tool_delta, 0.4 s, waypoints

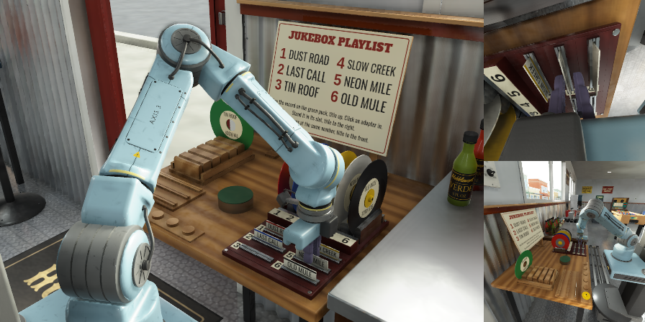R 126 602 803, 0 100 -1, -66 -1 -76, 13. Base. Camera 647, -1 44 90, 100 3 0

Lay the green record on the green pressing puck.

R453498460500493500508 B500500500
